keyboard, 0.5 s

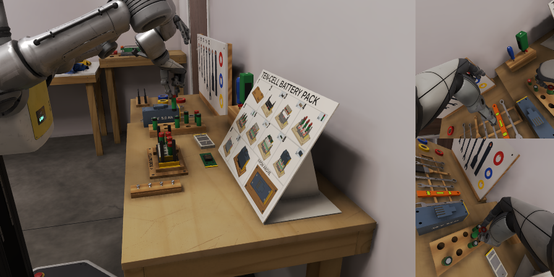R -136 299 1233, 0 100 0, 66 0 75, 4, tips 16 36 134, 18 64 135, 7 47 70, -11 44 62. L -151 123 1405, 0 100 0, -98 0 -21, 104, tips 9 10 133, 25 -112 135, 6 -113 135, -11 -113 131. Base. Camera 448, -1 36 93, 100 2 0

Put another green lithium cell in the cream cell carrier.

R> a5 r26 s106 e14 x4 middle 0 1 -2 ring 0 3 -2
